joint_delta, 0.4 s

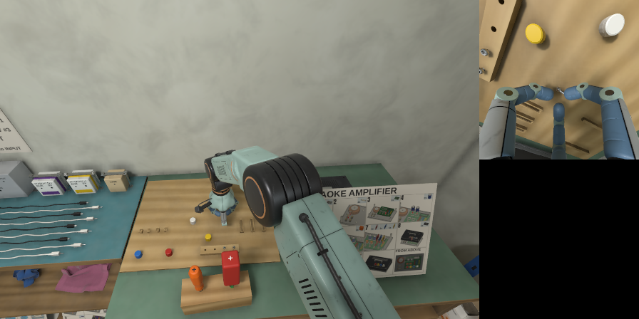R joints -24 59 65 -3 51 19, 570 260 32, -1 -1 -100, 99 12 -1, 20, tips 0 -18 133, 16 8 133, -16 9 133. Torso joints 301. Base. Camera 55 208 762, 75 -1 -66, -2 -100 0

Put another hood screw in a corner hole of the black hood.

R500511503497482655501t500501500i500500500m500500500 B500500500
